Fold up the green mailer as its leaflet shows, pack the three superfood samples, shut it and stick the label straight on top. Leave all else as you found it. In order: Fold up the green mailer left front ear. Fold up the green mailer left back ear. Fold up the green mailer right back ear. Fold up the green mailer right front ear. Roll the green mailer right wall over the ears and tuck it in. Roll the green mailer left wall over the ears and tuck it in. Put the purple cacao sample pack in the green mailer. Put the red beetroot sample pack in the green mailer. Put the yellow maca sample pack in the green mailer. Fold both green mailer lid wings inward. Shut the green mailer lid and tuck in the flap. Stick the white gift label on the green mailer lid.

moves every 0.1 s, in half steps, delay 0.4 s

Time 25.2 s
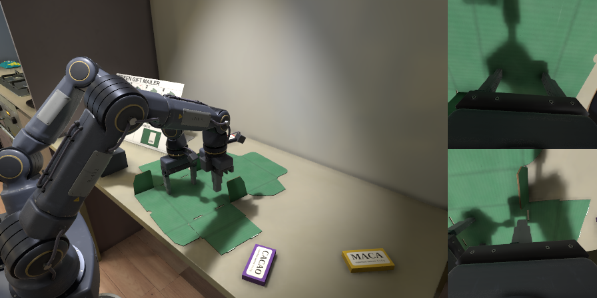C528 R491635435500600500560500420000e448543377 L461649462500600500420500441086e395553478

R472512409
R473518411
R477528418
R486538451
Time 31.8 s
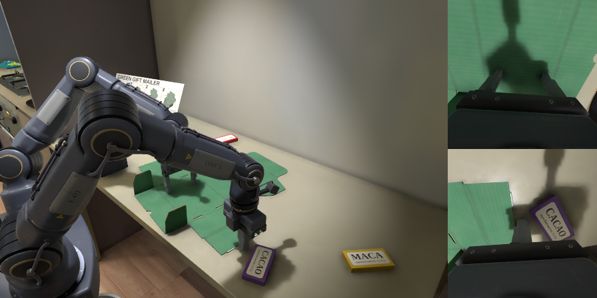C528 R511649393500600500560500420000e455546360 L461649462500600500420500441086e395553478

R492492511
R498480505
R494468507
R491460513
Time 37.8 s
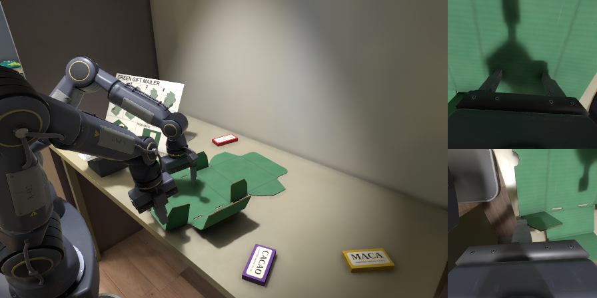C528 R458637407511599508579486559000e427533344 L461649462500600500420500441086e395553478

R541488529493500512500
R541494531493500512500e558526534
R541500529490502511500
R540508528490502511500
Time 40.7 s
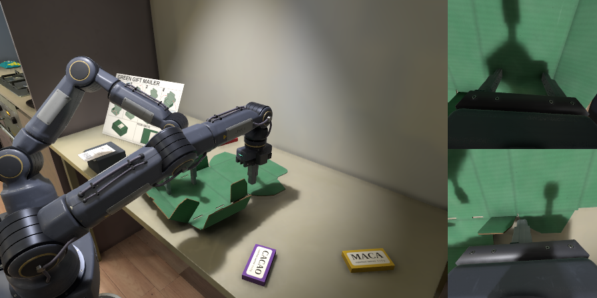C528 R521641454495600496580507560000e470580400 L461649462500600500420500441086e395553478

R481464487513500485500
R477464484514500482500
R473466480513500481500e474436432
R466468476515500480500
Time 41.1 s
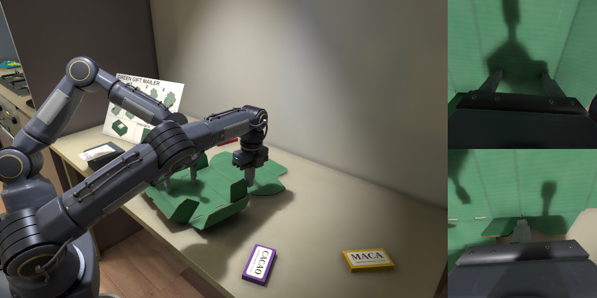C528 R518640452498600498580503560000e470575395 L461649462500600500420500441086e395553478

R463472473516500482500
R459478471514500482500
R459488471513500481500
R459494469513500481500
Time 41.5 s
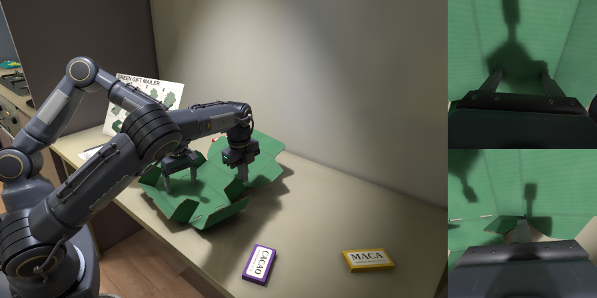C528 R513632448515598511579482559000e463556378 L461649462500600500419500441086e394553478

R459500469514500482500
R461508470514500482500
R469512477508500489500
R476514483
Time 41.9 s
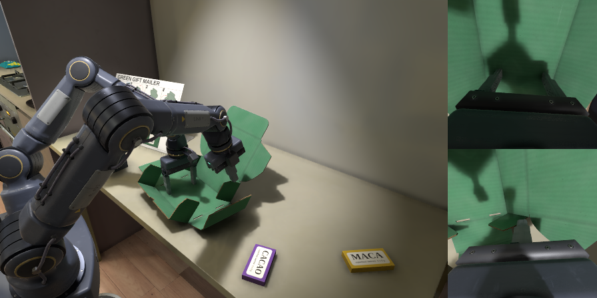C528 R506629443528594520575465556000e456547368 L461649462500600500419500441086e395553478

R484516490
R492518493
R496518497
hold
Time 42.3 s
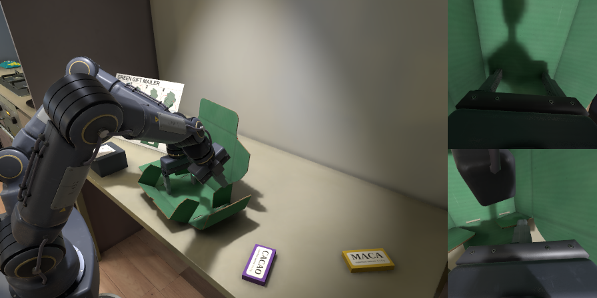C528 R498630437538588528570452553000e446540360 L462649462500600500419500441086e395553478

R503512501
hold
L497530499
L496510500502500499500
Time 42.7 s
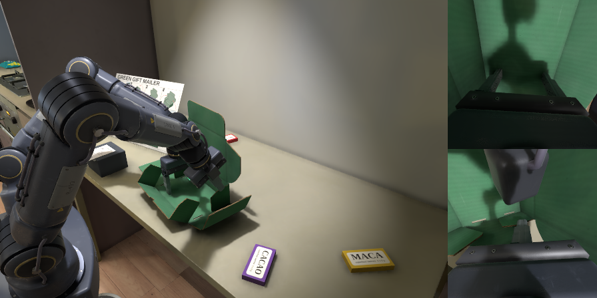C528 R496631436538588528571453553000e445539359 L462649462500600500419500441086e395553478

L495484498503500496478
L492446497505500496500
R503510501500500500500 L492410497504498494500
L486400498504498494500
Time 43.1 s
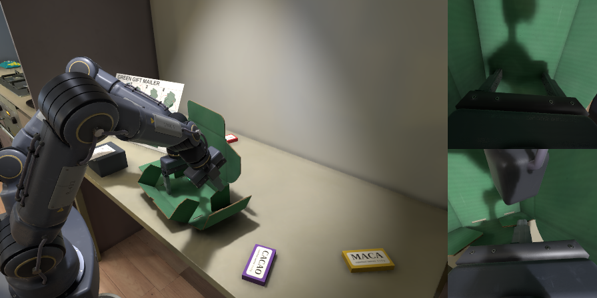C528 R496631436538588528571453553000e445539359 L461649462500600500419500441086e394553478

R503512501 L473406499503500496500
L446436503503500496500
L418468506503500496500
L406492507503500496500
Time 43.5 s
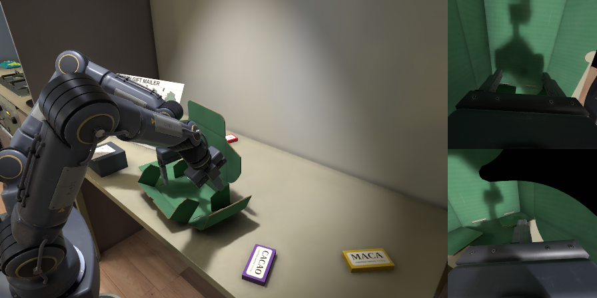C528 R496631436538588528571453553000e445539359 L460636461504600502420504440081e389548477

L409508510503500496500
L440526509503500496500
L478540506503500496500
L506530508
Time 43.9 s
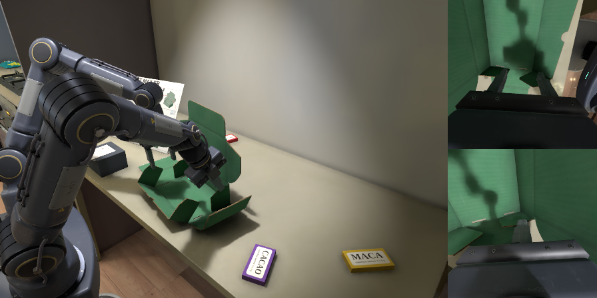C528 R496631436538588528571453553000e445539359 L446624462507600505420508441064e373539476

L520506515499500503500
L530494521498500505500
L535492528497500504500
L539498530497500504500
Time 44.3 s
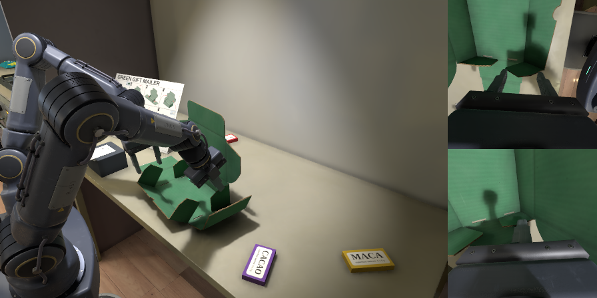C528 R496631436538588528571453553000e445539359 L437630464510599507420512441064e364536477

L542504533497498504500
L541514529496500506500
L535522528494500510500
L525528519493500508500
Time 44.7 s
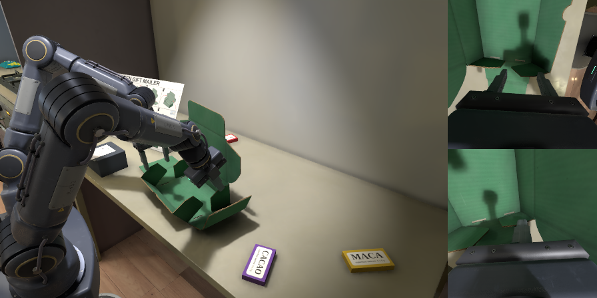C528 R496631436538588528571453553000e445539359 L444629470506600505420508441065e370539479

L511530510
L501526502
hold
hold
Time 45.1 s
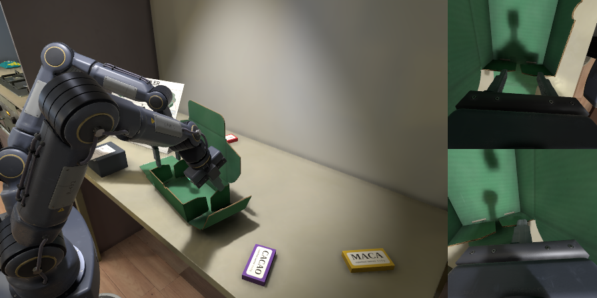C528 R496631436538588528571453553000e445539359 L452631475500600500420500440064e379545482

R500494496499512507500 L495520498502500499512
R498474490501524515500 L495518498
R494450483503534521500
R492436473505544524500 L495518498
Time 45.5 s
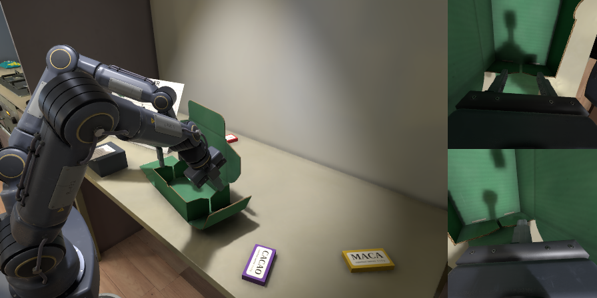C528 R496631436538588528571453553000e445539359 L453632476500600499420499441063e380545483

R493440461505548529500
R499448452505548529500
R510460442505548529500
R519472438503548530500
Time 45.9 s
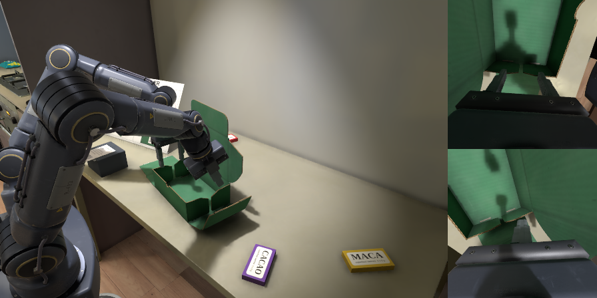C528 R495622432531593522587463532000e442538356 L453631476501600500420500441074e379545482

R525484437503546530500
R531494434505548529500
R534504437504548527500
R535514439504548527500
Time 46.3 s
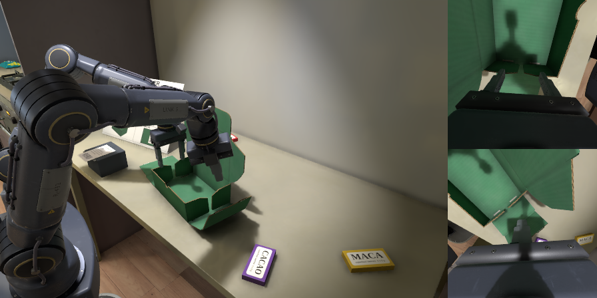C528 R497613420516597516599484496000e439537352 L453631476501600500420500441074e379545482

R531528448504546527500
R529542453503548530500
R520556468504546527500
R511564481504546527540
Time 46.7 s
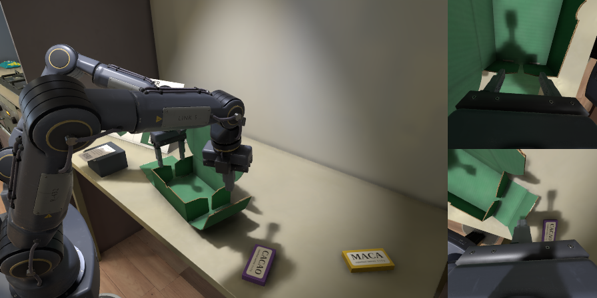C528 R504613408503599516593503464000e441538351 L453631476501600500420500441074e379545482

R494558507504538522540
R480548527505528520540
R466546541524514526540
R464542546541504531540
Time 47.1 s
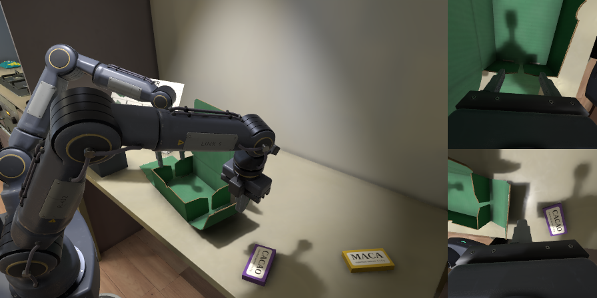C528 R510626399486597522568526431000e452545352 L453631476501600500420501441074e379545482

R466522545537500527540
R468498544526500518531
R467484542519500513500
R470480539516500510500
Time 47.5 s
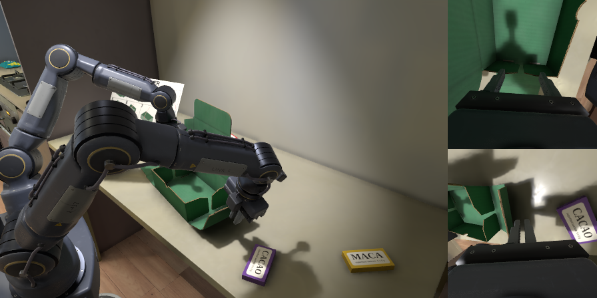C528 R505635405473589536552545428016e456548352 L453631476501600500420501441074e379545482

R466480545
R461482552
R462486551493500494500
R466492545483500488500
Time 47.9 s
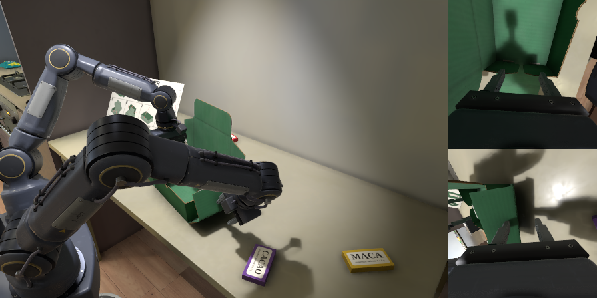C528 R498635414462576552545565438054e461553349 L453631476501600500420501441074e379545482

R470492539479500483500
R472490535480500485500
R483494521487500491500
R493498508
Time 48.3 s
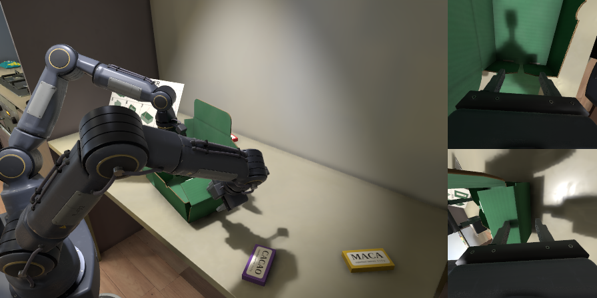C528 R490631426464579550546562436054e457549353 L453631476501600500420501441074e379545482

R498500501
hold
Re506504493
Re511510486
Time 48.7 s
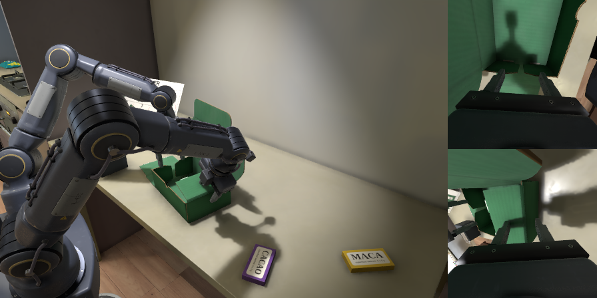C528 R486630431470586542550551431054e453545357 L453631476501600500420501441074e379545482

Re514514482
Re515516480
Re515516480
Re512514483
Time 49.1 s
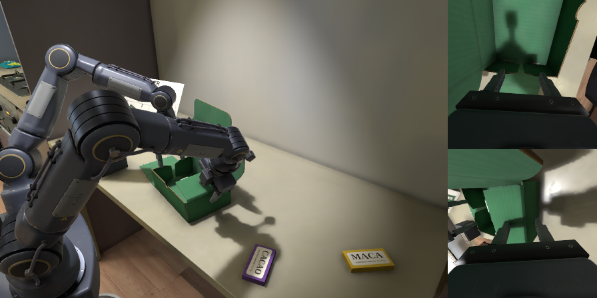C528 R486630430470586542550552431054e454546357 L453631476501600500420501441074e379545482

hold
hold
R496502502499500498492
R494506510494498487500
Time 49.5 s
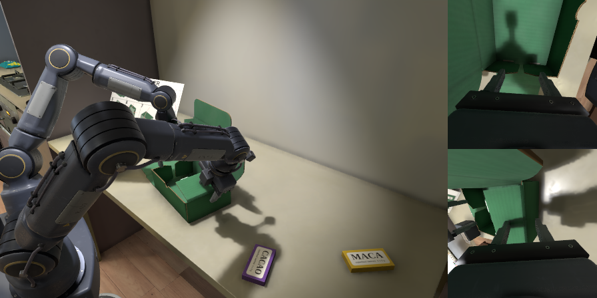C528 R486630430470586542550552431054e457549351 L453631476501600500420501441074e379545482

R490510516490498474500
R491514513484502461500
R493518508480504454500
R498520501484506452497
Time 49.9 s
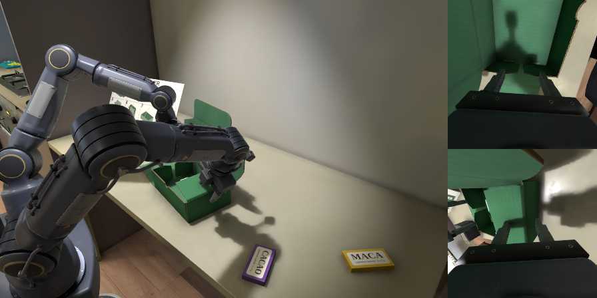C528 R486630431471586541551550430054e457549351 L453631476501600500420501441074e379545482

R501522497488508452491
R502524495496508460500
R503526496500506467490
R506528493501506471500
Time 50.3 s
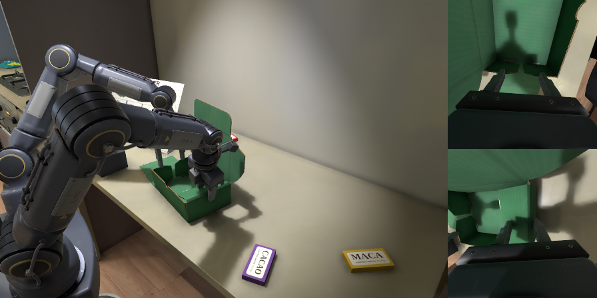C528 R485634433499595530561524425044e450543355 L453631476501600500420501441074e379545482

R504528494503504474490
R507528488503502483500
R507530488505500491490
R507522488501502497489
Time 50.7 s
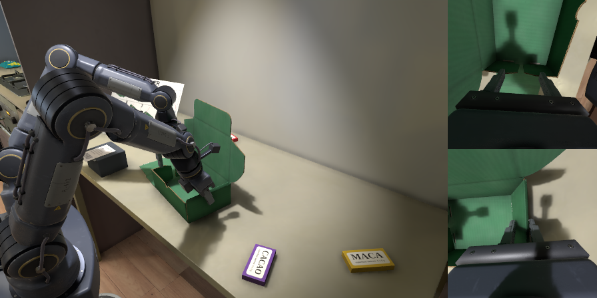C528 R486640432532591528561503420028e441537361 L453631476501600500420501441074e379545482

hold
R502510495
hold
hold
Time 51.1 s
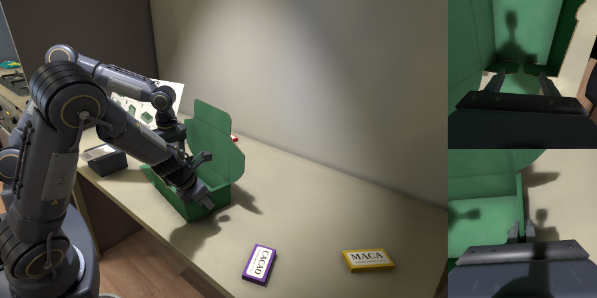C528 R487644430541586530560500420009e439536365 L453631476501600500420501441074e379545482

R500516496
R500524496499498503500
R501528497
R501530497499498503504
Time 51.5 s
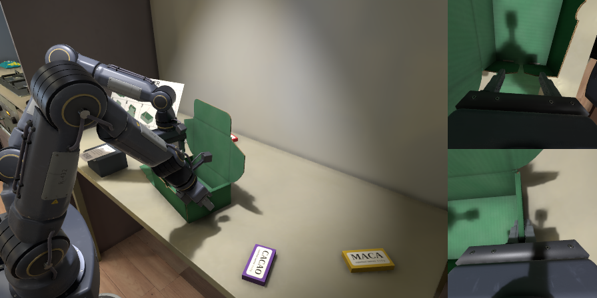C528 R487644430541586530559500419009e439536366 L453631476501600500420501441074e379545482

R501532497
R501532497500498500508
R505528496
hold
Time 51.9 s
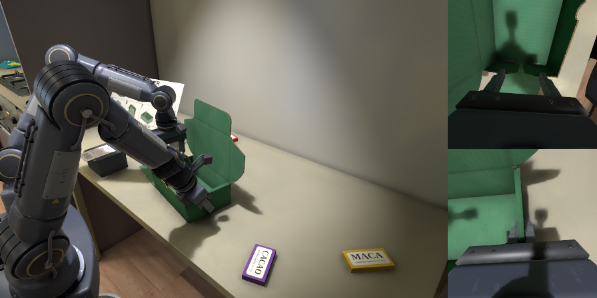C528 R487646430541586530559500419010e439536367 L453631476501600500420501441074e379545482

hold
R506518493500500496491 L496502500
R506514493 L494484505501496502460
R506512493501500493500 L484466523502472499460
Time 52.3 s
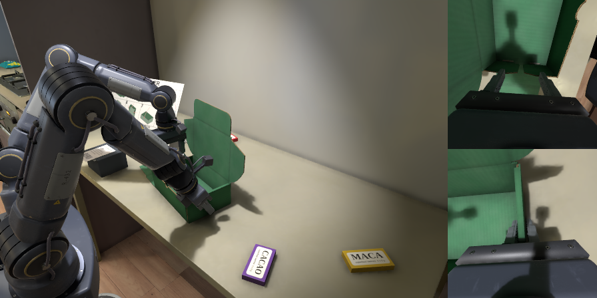C528 R487647430538587530559501420018e442537366 L453631476501600500420500441073e380545482

L471460542502448499460
L460476556500438500460
L459494562500436500460
L455506564500436500460
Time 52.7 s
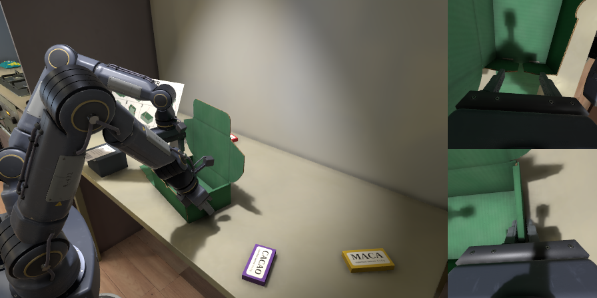C528 R487647430538588528559501419016e441537366 L451628478500600500425500434075e377544482

L454514562500436500464
L456522561500436500500
L457528558500436500500
R505514496505500496500 L458534556500436500500
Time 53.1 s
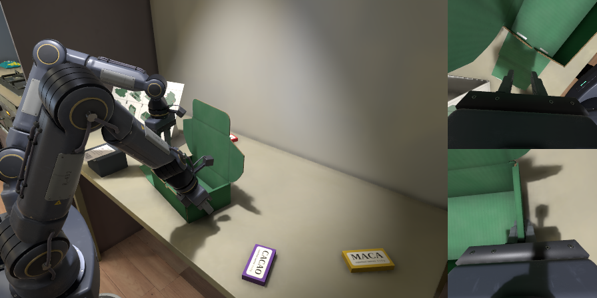C528 R487647430538588528559501419010e441537366 L443625490500600500459500409035e371541482

R506512495507500497500 L461540552500436500500
R506512495509500496500 L468550540501438502500
R506512495510500498500 L476560529501440502500
R506512495511500499500 L487556515500454500500
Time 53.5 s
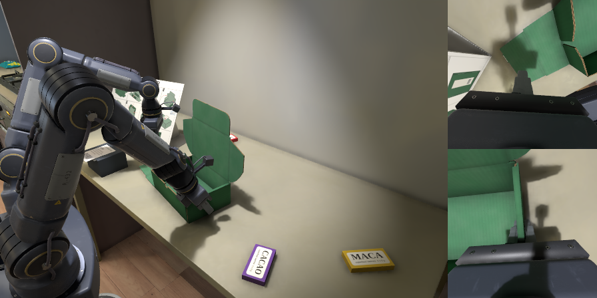C528 R487647430538588528559501419010e441537366 L434631503500600500507500400000e366540484

R508512494510500498500 L496542502499470498500
L502528495489486490500
L506520490476496483500
R508512494 L507510488477500484500
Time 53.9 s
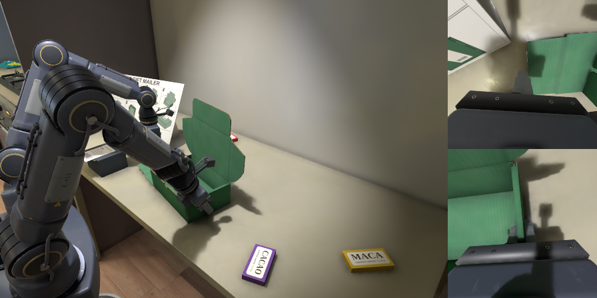C528 R487647430535588532559506419010e442537364 L428643512500600500551500414000e367541486

L512500483483502488500
R508512494503502492500 L511482481486500489500
R508512494502502490500 L509466482486500489500
R508512494499502489500 L515462475485502487500
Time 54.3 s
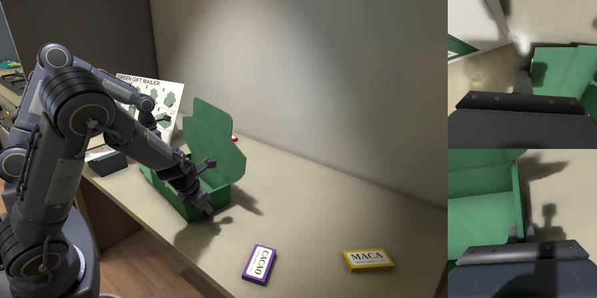C528 R486647430534588533559508420010e443538363 L429649511508599488559486420000e367544490

R508514494498500490500 L520468468483502488500
R508512494499500489500 L529478458482500486500
R508512494501502488500 L533490449481500487540
L529516453484502490540
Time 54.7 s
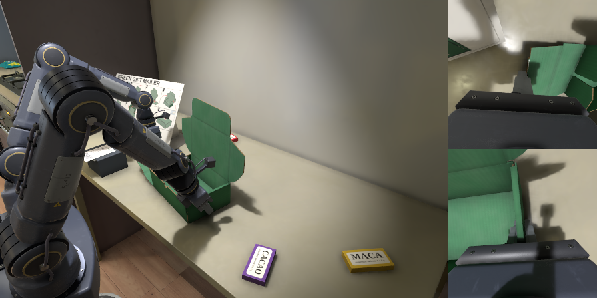C528 R486647430535588532559506419011e442537364 L431644508516596478557472423000e363544492

R508514494501500493500 L521532466488502493540
L515516471487502491540
L518492467481502489540
L521478461481504487540
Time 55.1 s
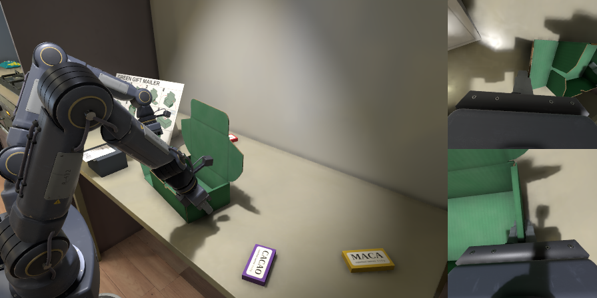C528 R486647430538588529558501419010e441537366 L437640500526590465553457427000e361545494

L517472470482502486531
L518472469483500488500
L524474462484500490500
L530478452490502494500
